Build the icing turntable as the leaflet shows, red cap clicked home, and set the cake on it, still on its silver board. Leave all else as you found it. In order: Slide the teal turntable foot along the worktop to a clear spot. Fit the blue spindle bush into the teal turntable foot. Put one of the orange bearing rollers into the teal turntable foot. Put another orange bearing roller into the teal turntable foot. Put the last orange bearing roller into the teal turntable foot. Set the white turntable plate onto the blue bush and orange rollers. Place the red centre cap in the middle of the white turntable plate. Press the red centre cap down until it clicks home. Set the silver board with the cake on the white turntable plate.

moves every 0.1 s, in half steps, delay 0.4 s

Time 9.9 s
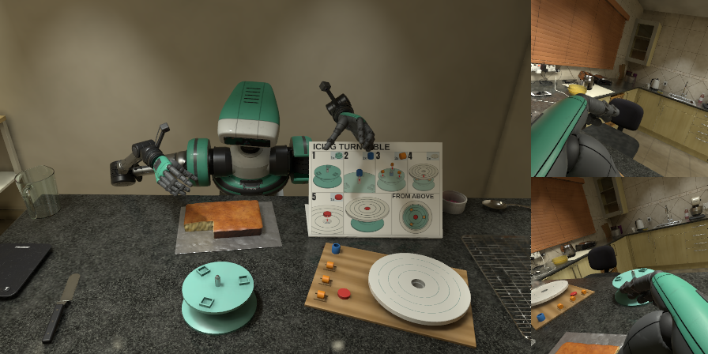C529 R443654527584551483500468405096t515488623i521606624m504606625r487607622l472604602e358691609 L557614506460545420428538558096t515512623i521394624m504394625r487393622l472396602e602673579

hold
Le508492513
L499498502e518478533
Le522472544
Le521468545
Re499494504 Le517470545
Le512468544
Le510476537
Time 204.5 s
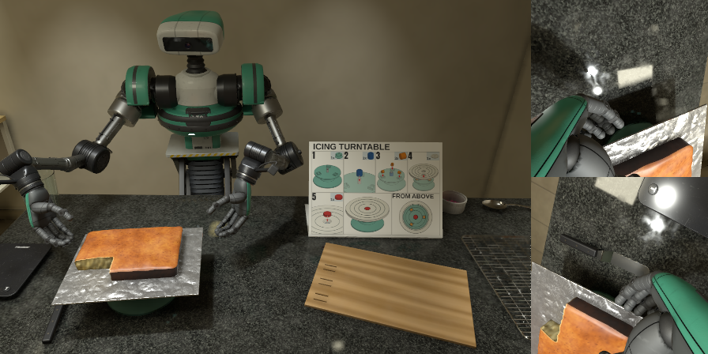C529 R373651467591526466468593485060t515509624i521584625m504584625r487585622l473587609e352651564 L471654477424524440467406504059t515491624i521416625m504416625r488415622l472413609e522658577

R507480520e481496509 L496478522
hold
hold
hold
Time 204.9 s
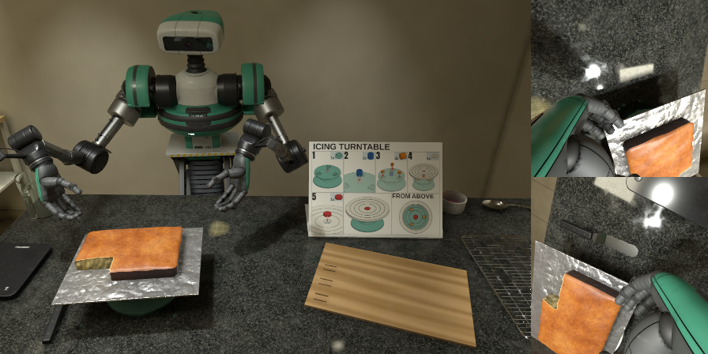C529 R376640478590526466468593485060t515509624i521584625m504584625r487585622l473587609e347652569 L469642489424524440467406504059t515491624i521416625m504416625r488415622l472413609e525658579

L500498500
L499498502498500499500
hold
hold
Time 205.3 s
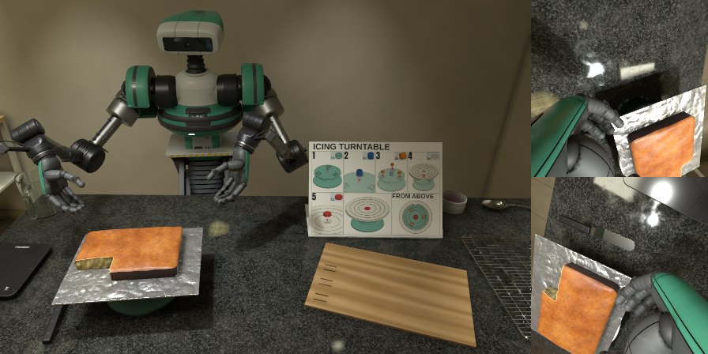C529 R377639479591525467468594485060t515509624i521584625m504584625r487585622l473587609e346652569 L469641490424524440468405504059t515491624i521416625m504416625r488415622l472413609e525658578

hold
hold
hold
hold
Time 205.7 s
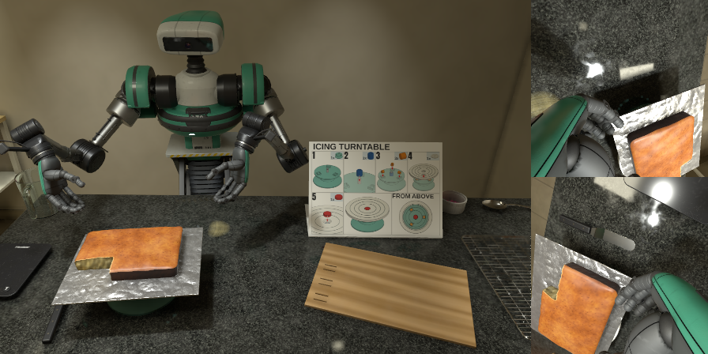C529 R377639479591525467468594485060t515509624i521584625m504584625r487585622l473587609e346652569 L469640490424524440467406505059t515491624i521416625m504416625r488415622l472413609e525658579

hold
hold
hold
hold
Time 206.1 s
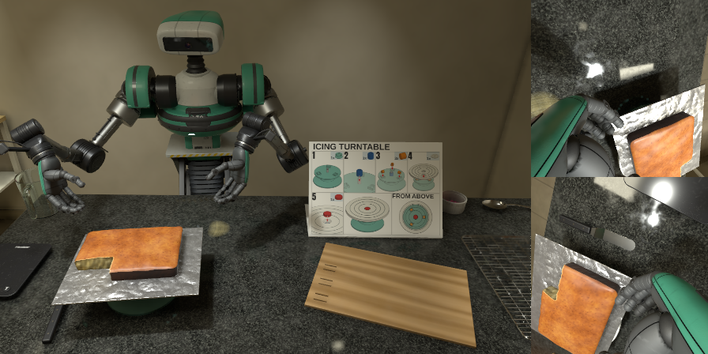C529 R377639479591525467468594485060t515509624i521584625m504584625r487585622l473587609e346652569 L469641490424524440467406505059t515491624i521416625m504416625r488415622l472413609e525658579

hold
hold
hold
hold
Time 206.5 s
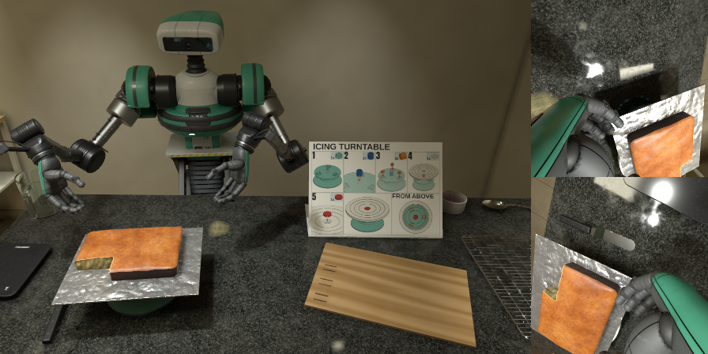C529 R377639479591525467468594485060t515509624i521584625m504584625r487585622l473587609e346652569 L469641490424524440467406505059t515491624i521416625m504416625r488415622l472413609e525658579

done
